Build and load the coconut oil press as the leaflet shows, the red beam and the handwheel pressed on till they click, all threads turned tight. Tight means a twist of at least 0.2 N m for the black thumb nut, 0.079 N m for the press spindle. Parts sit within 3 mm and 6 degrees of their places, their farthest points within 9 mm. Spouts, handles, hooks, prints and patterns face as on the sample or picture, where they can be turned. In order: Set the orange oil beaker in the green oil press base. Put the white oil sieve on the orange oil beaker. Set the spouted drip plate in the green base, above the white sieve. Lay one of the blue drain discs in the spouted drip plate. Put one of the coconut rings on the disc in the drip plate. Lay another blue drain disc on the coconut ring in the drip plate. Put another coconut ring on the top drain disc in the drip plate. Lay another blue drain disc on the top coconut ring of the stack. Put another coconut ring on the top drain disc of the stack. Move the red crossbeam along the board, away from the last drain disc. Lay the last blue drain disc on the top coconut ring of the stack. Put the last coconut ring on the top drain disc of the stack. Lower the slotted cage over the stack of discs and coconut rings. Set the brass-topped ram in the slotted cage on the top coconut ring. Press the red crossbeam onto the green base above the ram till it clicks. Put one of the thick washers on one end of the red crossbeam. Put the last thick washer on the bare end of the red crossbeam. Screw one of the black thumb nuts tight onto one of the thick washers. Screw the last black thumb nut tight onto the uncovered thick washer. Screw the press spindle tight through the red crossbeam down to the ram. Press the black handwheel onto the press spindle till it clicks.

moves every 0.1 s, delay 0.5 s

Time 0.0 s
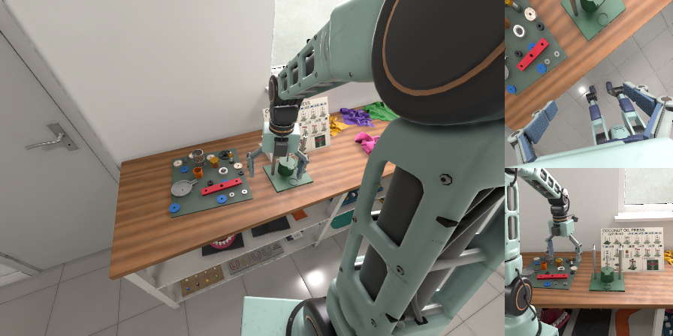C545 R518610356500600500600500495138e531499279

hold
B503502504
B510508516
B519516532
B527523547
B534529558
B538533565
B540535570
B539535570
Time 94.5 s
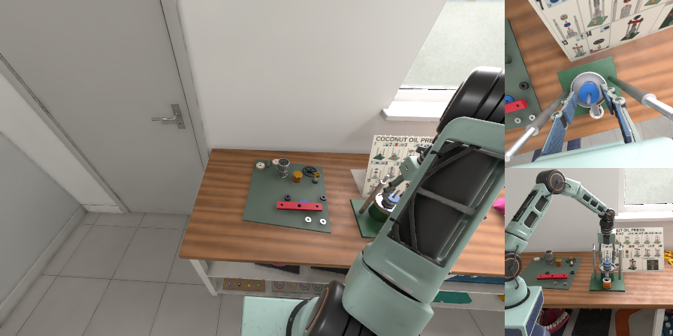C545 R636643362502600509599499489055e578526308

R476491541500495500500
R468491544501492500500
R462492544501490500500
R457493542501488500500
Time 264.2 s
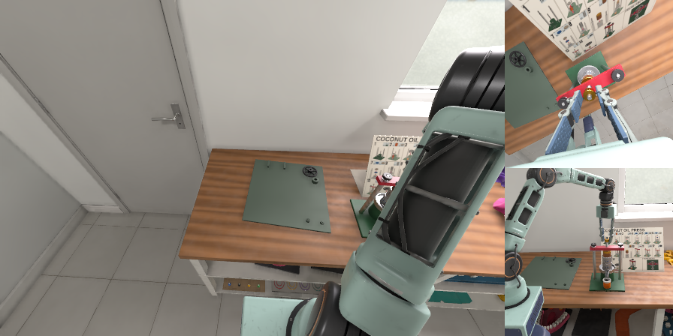C545 R636609362501600500599499488034e571520305

R500500499500445500500
R500500500500445500500
R500500500500452500483
R500500500500492500500
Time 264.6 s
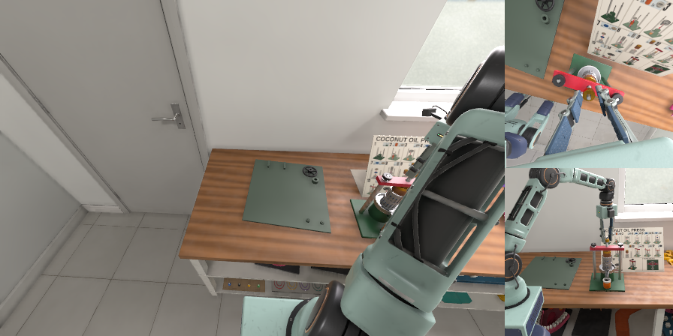C545 R636610362500600500576500565034e574520302

R500501500501535500500
R500501500501556500500
R500501500500560500500
R500501500500559500500
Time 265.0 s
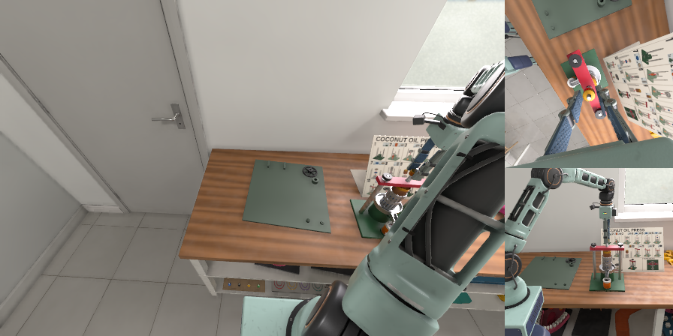C545 R636610362501600500505500600034e578519299

R500501500500559500500
R500501500500560500500
R499501500500560500500
R499501500500559500500
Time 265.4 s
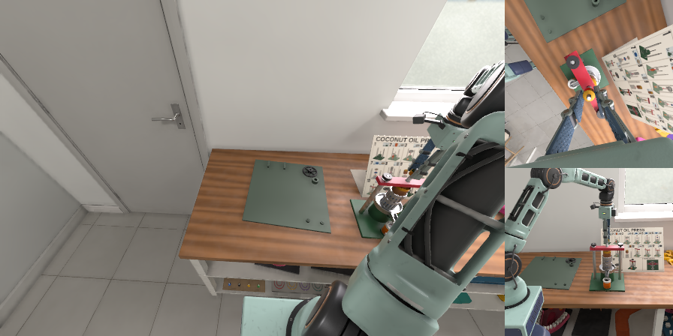C545 R636610362501600500551500586026e575519301

R499501500500559500500
R499501500500559500500e489504512
R499501500500559500500
R498501500500559500500
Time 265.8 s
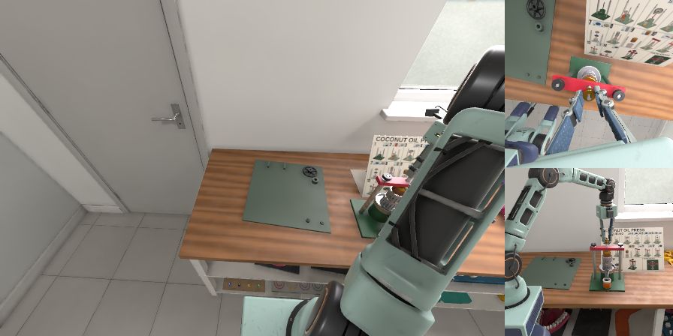C545 R636610362501600500599499514026e571520305

R498501500500559500500
R498501500500559500500
R498501500500559500500
R498501500500559500500
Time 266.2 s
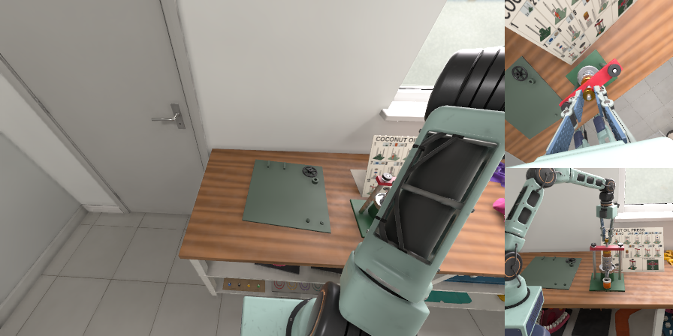C545 R636610362501600500573499432026e567521310

R498501501500559500500
R498501501500559500500
R498501501500559500500
R498501501500559500500e491509513
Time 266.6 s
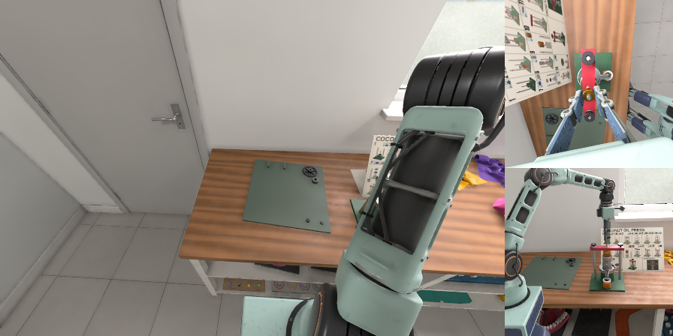C545 R636610362501600500494500400026e564523314

R498501501500556500500
R499501501500534500500
R499501501500512500500
hold
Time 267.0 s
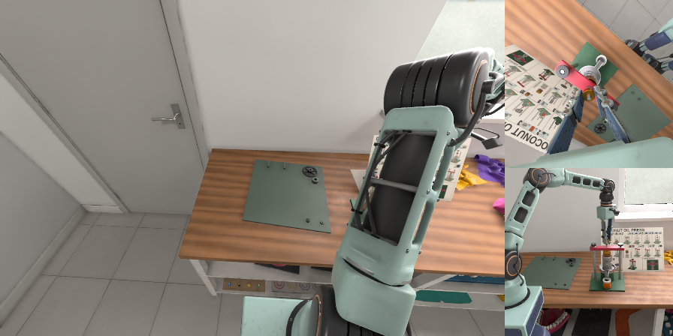C545 R636610362501600500419500442026e561526318

hold
R499501501500475500510
R499501501500450500508
R499501501500441500500
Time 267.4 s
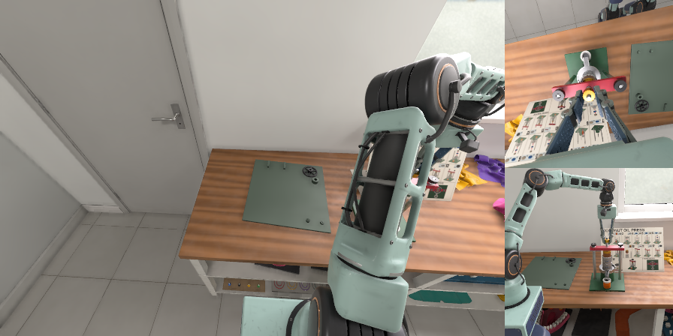C545 R636610362501600499400501502026e559528321

R500499500500441500500
R501499499500441500500
R501500500500441500500
R500500500500441501500e507496492
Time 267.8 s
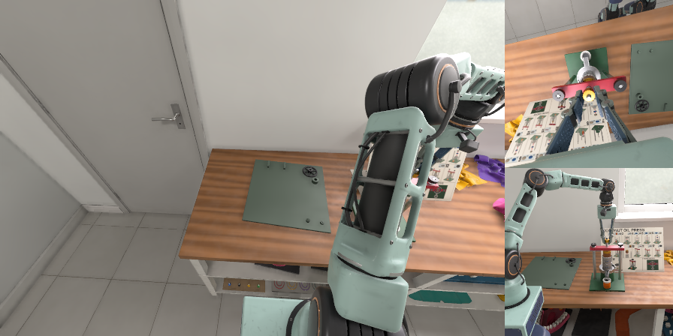C545 R636610362501600499402501479029e560527319

R500499500500442501500
R500500500500442500500
R500500500500442500500
R500500500500442500500
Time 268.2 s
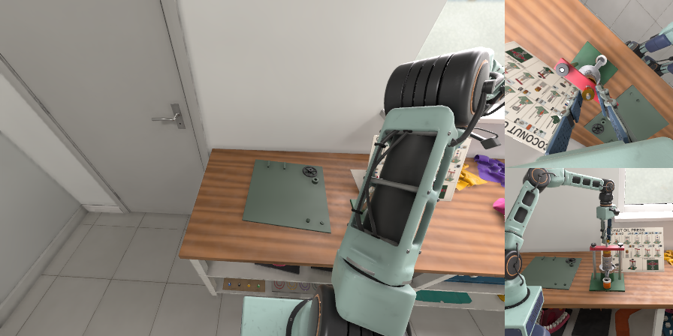C545 R636610362501600500455500411034e563524314

R501500500500441500500
R500500500500441500500
R500500500500441501500
R500500500500441501500
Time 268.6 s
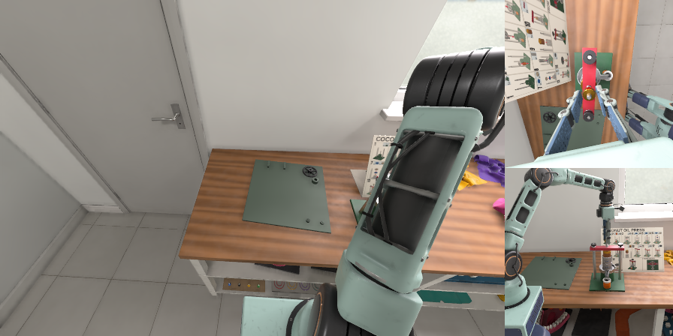C545 R636611362501600499540499408034e567522311

R500500500500441500500
R500500500501442500500
R499500500500441500500
R500500500500442500500
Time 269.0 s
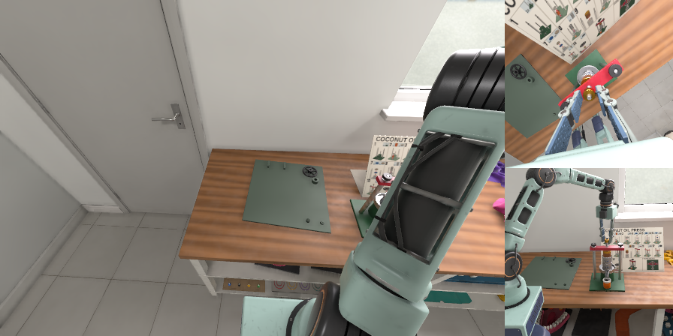C545 R636610362501600500596499472034e571520306

R500500501500442500500
R501500500500441500500
R500500500500440500500
R500500500500440500500e506500494
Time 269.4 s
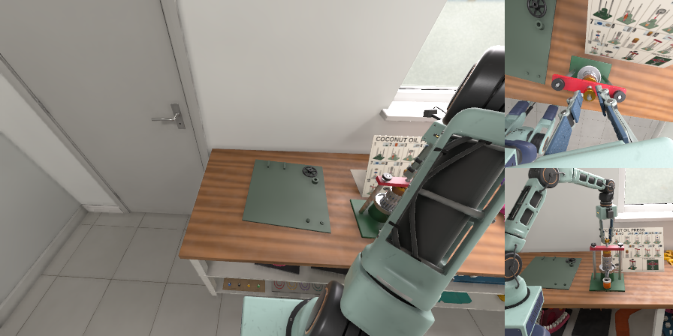C545 R636610362501600500582500557034e575520302

R500500500500449500483
R500500500500491500500
R501500499500535500500
R500500501500555500500
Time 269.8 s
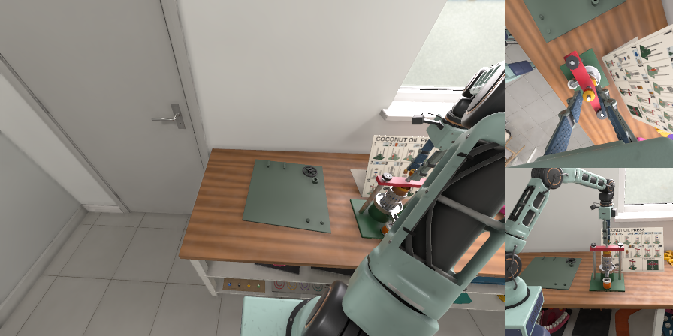C545 R636610362501600500510500600034e578520299

R500500501500560500500
R499500500501559500500
R499500500500559500500
R499501500500559500500
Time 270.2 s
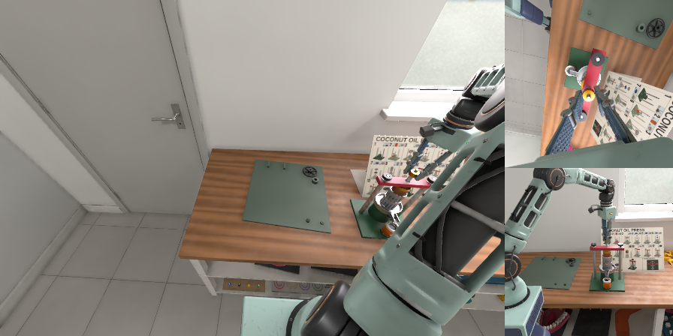C545 R636610362501600500471501596026e578520299

R499501500500560500500
R499501500500559500500
R499501500500559500500
R499501500500559500500
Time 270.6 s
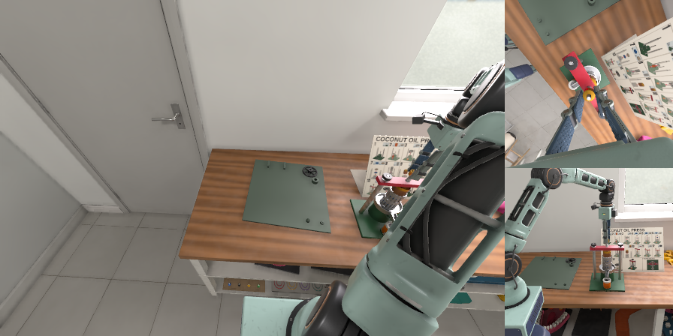C545 R636611362500600500555500583026e575520302

R499501500500559500500
R499501500499560500500
R499501500499560500500
R499501500500559500500e488505513
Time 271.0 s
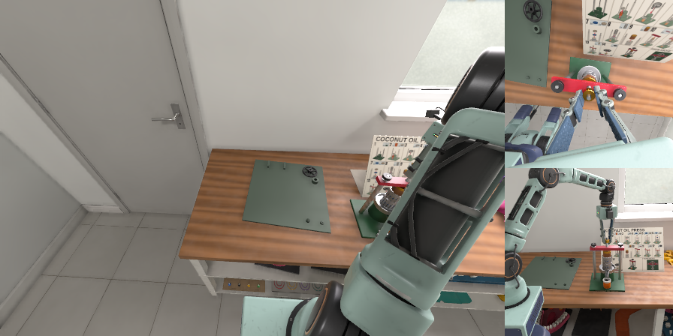C545 R636611362500600500600500509026e571520305

R498501500499559500500
R498501501499560500500
R498501501500560500500
R498501501499559500500
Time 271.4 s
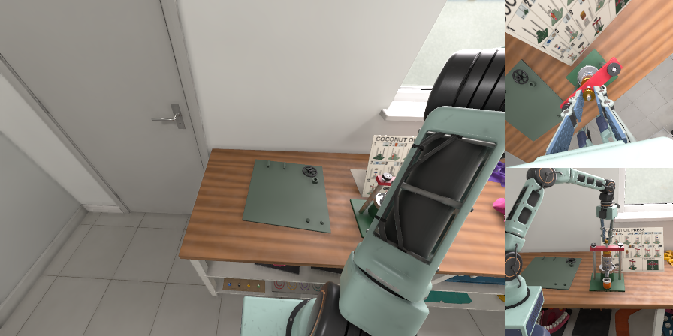C545 R636611362500600500570500428026e568521309

R498501501499559500500
R498501501500559500500
R499501501500560501500
R499501501500559501500
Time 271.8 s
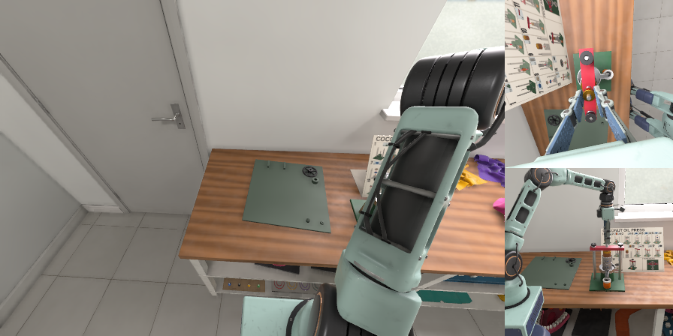C545 R636611362501600500488500401026e563524314

R499501501500555500500
R499501501500534500500
hold
hold
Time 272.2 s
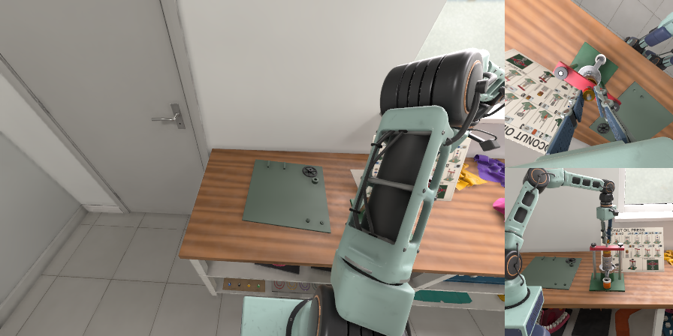C545 R636611362501600500415501447026e560527319

hold
R499500501500476501510
R499500501500453501508
R500500500500444500500
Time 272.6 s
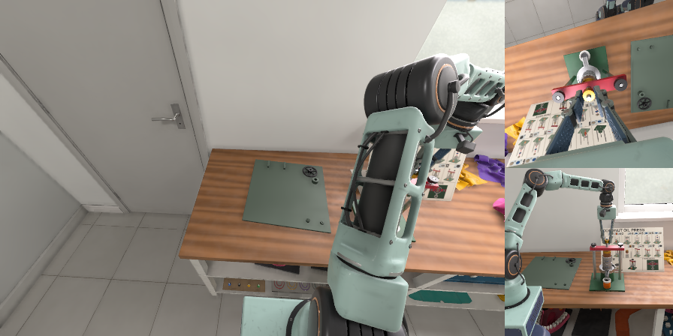C545 R636611362501600500400501508026e558529321

R500500500500443500500e505494492
R500500500500443500500
R500500500500443500500
R501499499501443500500
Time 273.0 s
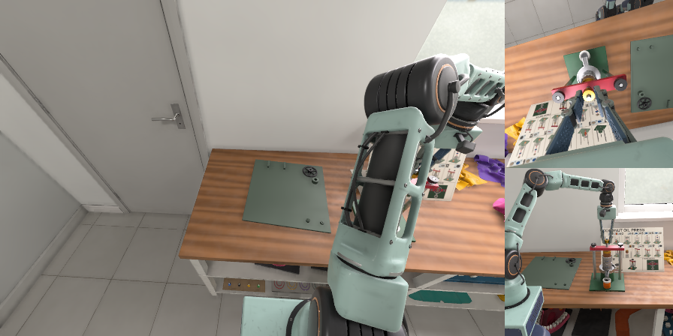C545 R636611362500600500401500485034e560527320

R501500500501443500500
R500500500500444500500
R500500500500444500500
R500500500500443500500
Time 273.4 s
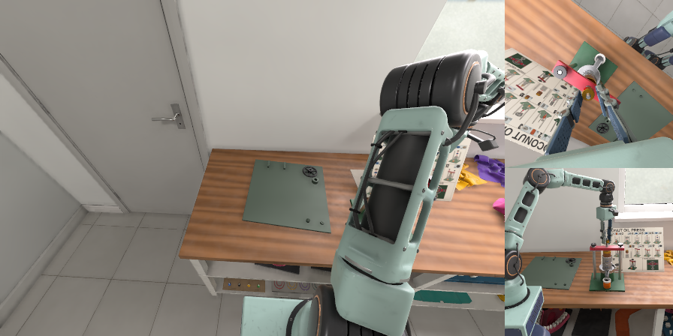C545 R636611362500600499446500416034e563524316

R500499500500443500500
R500500500500444500500
R500500500500451500482
R500500500500491500500
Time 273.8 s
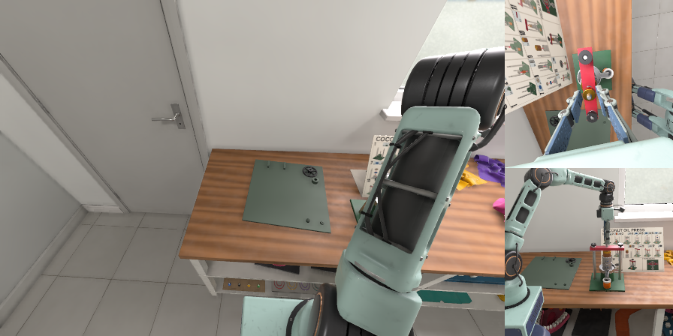C545 R636611362501600500527500404034e566522311

R500500500500535500500
R499500501500556500500e490504512
R499500501500559500500
R499500501500560500500
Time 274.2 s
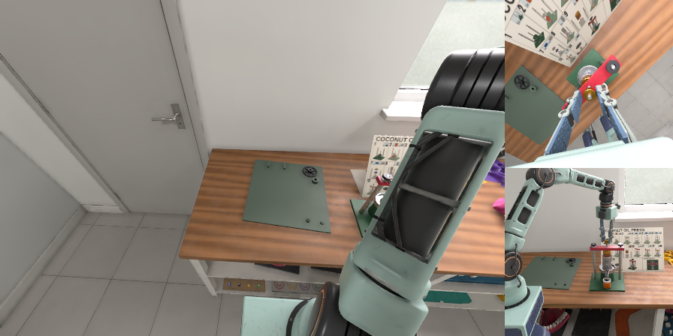C545 R636611362501600500590499456034e570521307

R499500501500560500500
R499500501500560500500
R499500501500555500500
R499499501500535500500
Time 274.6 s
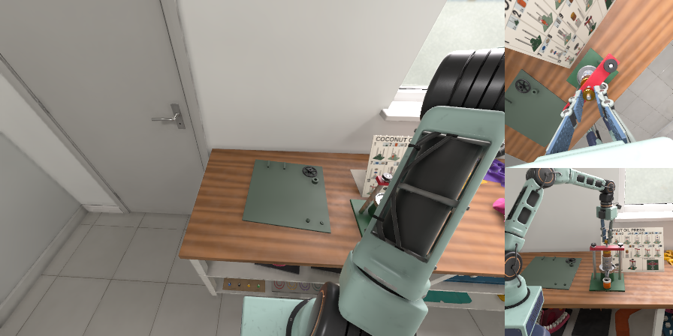C545 R636611362501600500559499419026e567522311

hold
R499499501500502500500
hold
hold
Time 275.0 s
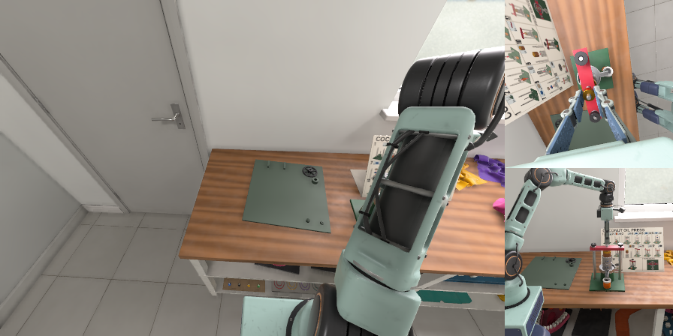C545 R636611362501600500475500403026e563524315

R499499501500523500500
R499498501500547500500
R499498501500557500500
R499498500500559500500e491509513
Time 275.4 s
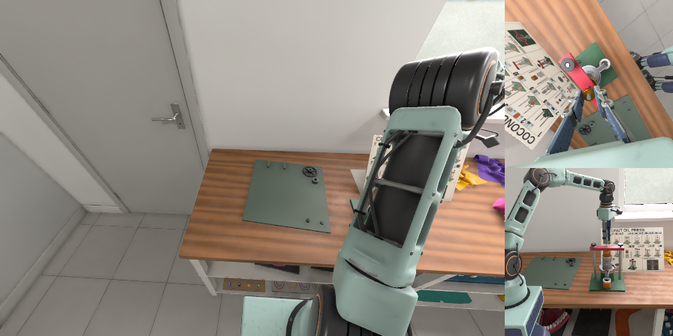C545 R636611362501600500455500411026e563524315

R499498500500558500500
R499498501500554500500
R499498501500534500500
R499498501500512500500
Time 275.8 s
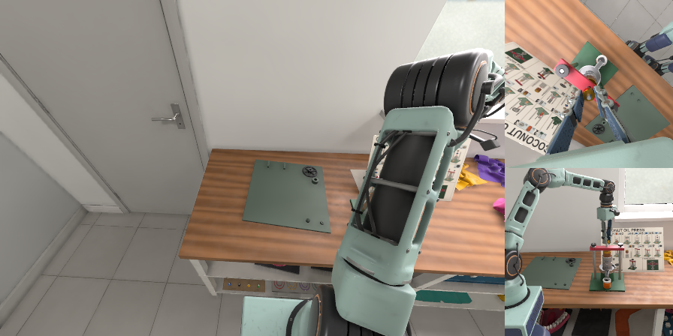C545 R636611362501600500420500440026e561526318

R499498500
hold
hold
R499498500500501500510
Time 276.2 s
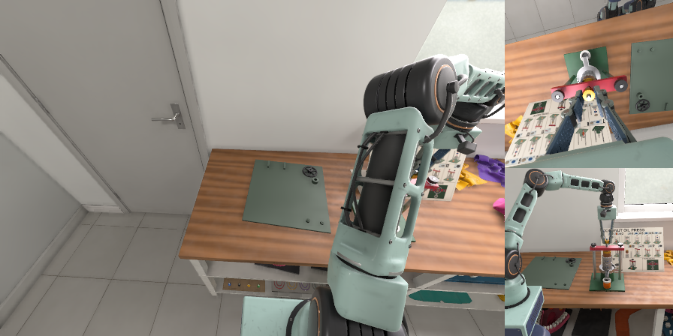C545 R636612362501600500401501515026e558530322

hold
hold
hold
R501499499
R500493499
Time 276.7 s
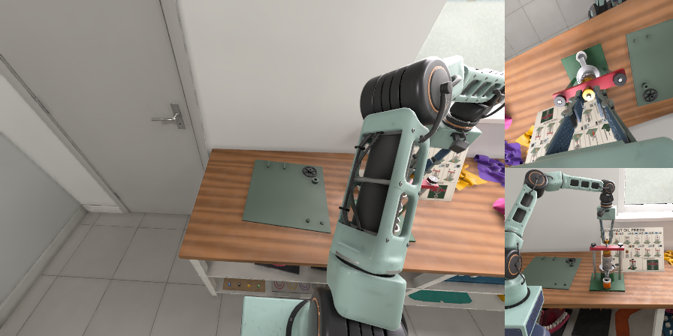C545 R636612362501600500402501519026e558530322

R500487500
R500485501
R500487504
R497494513500497500500
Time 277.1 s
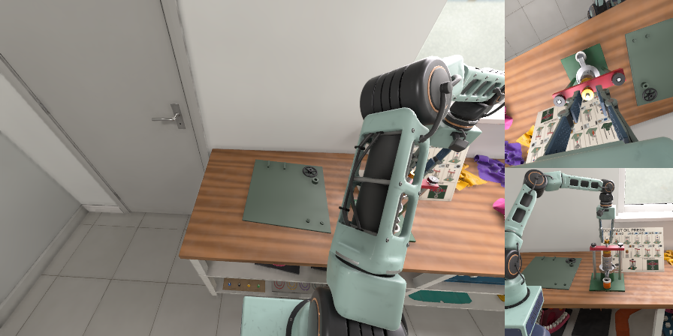C545 R636611362501600500402501520036e558529322

R493504522500493500500
R487512529499486500500
R482516531499478500500
R478518530499471500500
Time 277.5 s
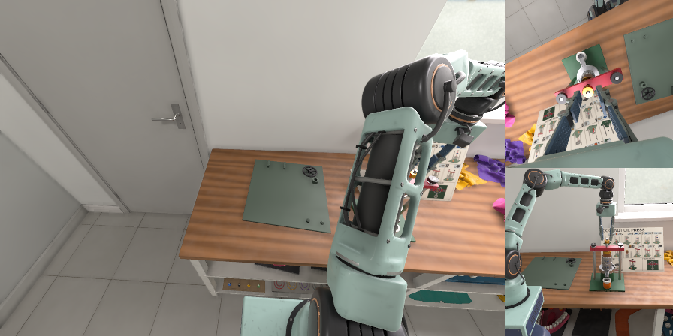C545 R636606362501600500402501520036e558528321

R477520529500466500500
R477520527500465500500
R476520526499465500540
R475521525499466499540
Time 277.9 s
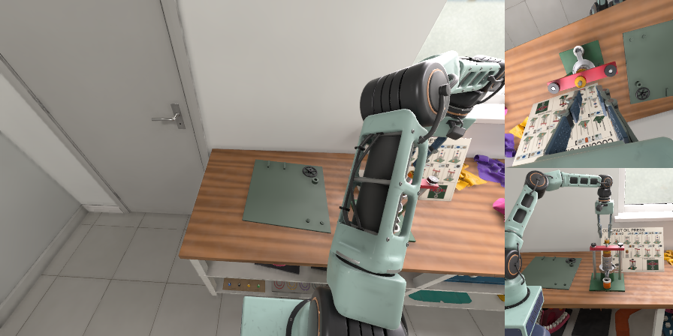C545 R632608372501600499400501505036e558533325

R475521524500466499540e488509509
R474521523500465500540e489509508
R475522524500465499532
R475522523500465499500
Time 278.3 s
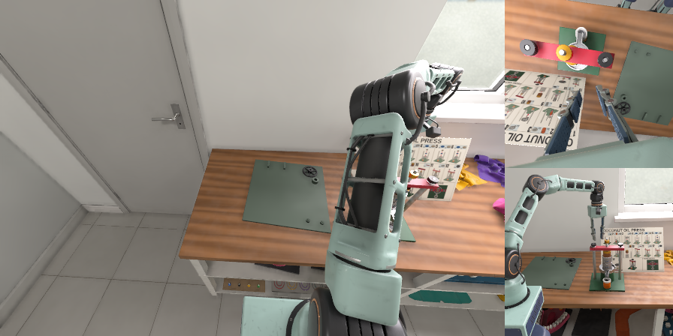C545 R622617385501600498410500455036e555536329

R474523523500465499500
R475523522500466499500
R475523522500465499500
R475523521500465499500
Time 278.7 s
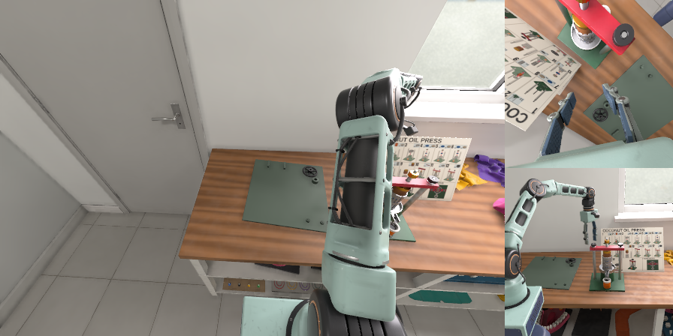C545 R611626395504600498445500417078e551540332

R475523521501465499500
R474523521501465499500
R474524520501466499500
R475524520501467499500
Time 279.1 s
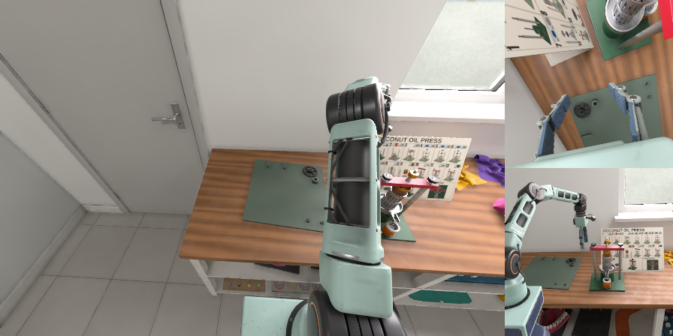C545 R599636405506600499495500400089e548544335

R477524519501470500500
R478524518501477500500
R479524516501485500500
R484519512501492500500
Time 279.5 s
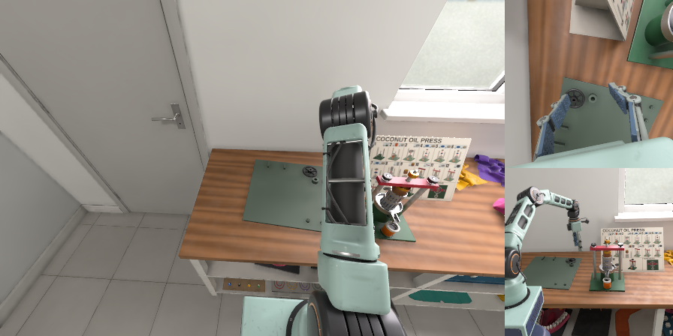C545 R588646414507600503546499411089e546549338

R493512506501497500500
R498506502
hold
hold
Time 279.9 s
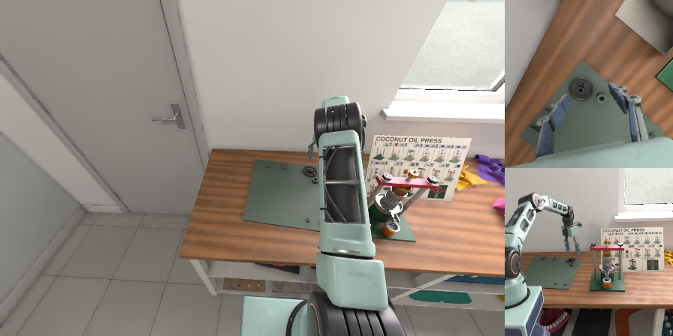C545 R578657422506600506577499436089e545557341

hold
hold
hold
hold
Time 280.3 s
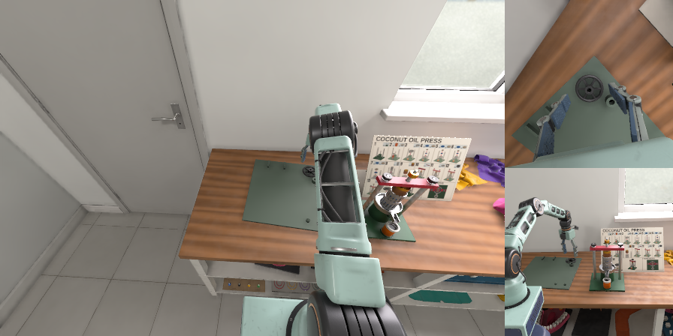C545 R575661425506600507580500440089e544560342

R500507500
R500514500
R501521500499499500500
R501522500
R500520499500500500500
R500513500
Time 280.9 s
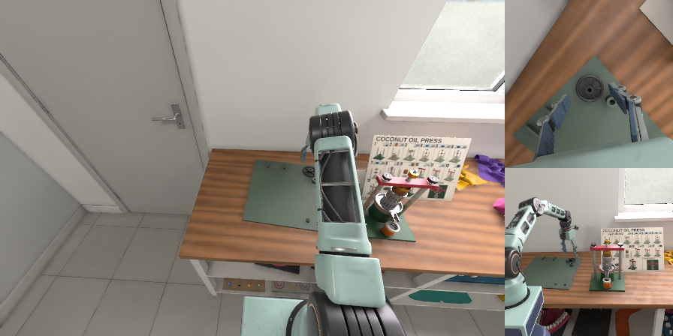C545 R575662425506600508580500440089e544560342

R500506500
hold
hold
R500499500500500500477
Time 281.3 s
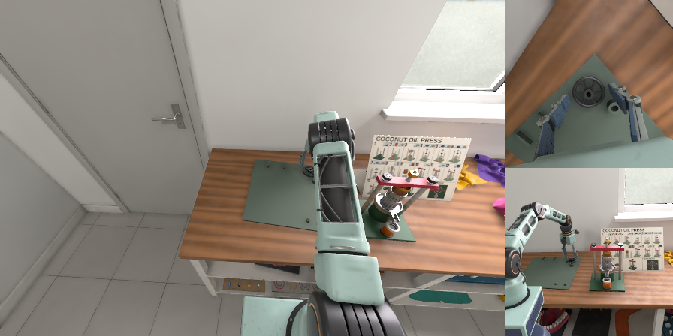C545 R575671425506600507580499441089e545566344

R500500500
hold
hold
hold
hold
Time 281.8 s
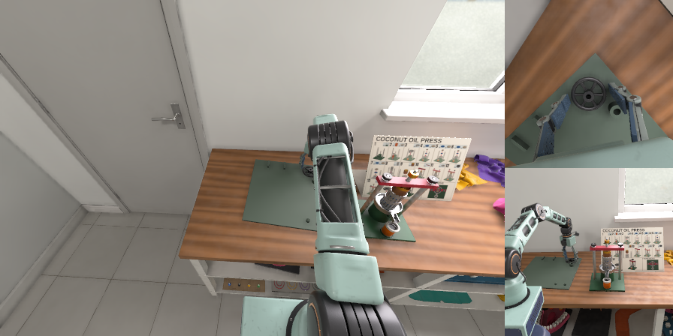C545 R575673425506600507580500440089e545567344

hold
hold
R500493500
R500484500
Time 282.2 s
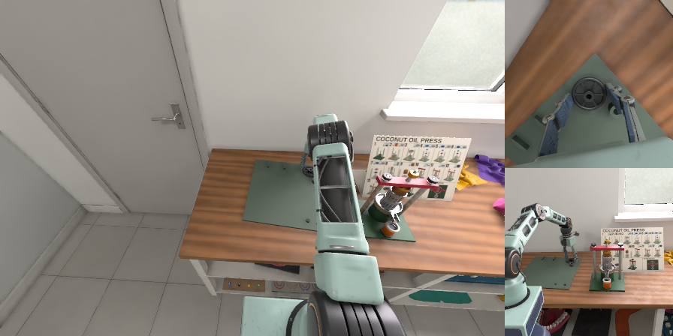C545 R575673425506600507580500440076e545567344

R503474498
R507469493
R515462486
R523456478e503461485
R529453472
R531454470499502500500
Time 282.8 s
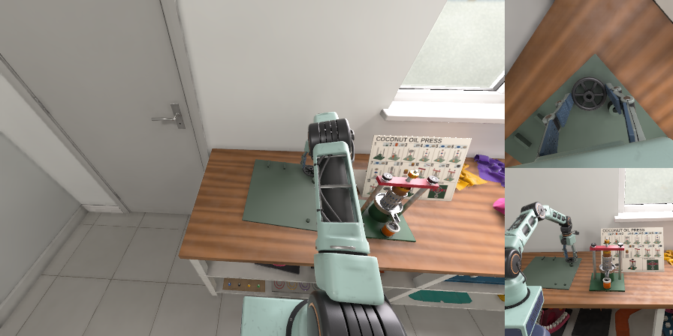C545 R575668425506600507580500440075e545563343

R533456469499504500500
R534456468499505500500
R534457467499506500500
R534458467499507500500
